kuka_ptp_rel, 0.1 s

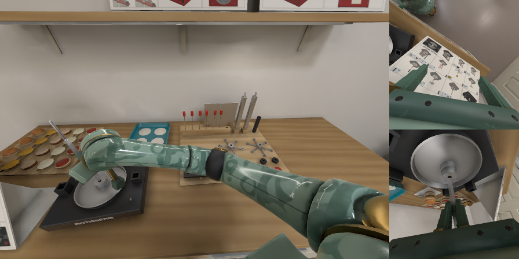R joints 64 -5 -65 90 58 -89 57, 491 185 1064, 48 52 -70, -74 68 0, 10. L joints 124 63 -95 50 149 -151 48, 450 602 1245, 0 0 -100, -1 100 0, 110. Torso joints 380. Base. Head -23 39. Camera 131 -32 1429, 72 -30 -63, -38 -92 0

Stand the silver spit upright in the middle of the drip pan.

R: PTP_REL {A1 0.01, A2 -0.12, A3 -0.03, A4 -0.16, A5 -0.08, A6 0.09, A7 -0.03}
R: GRIP(0.4)
L: PTP_REL {A1 0.02, A2 0.02, A3 -0.02, A4 0.05, A5 0.02, A6 -0.01, A7 0.04}
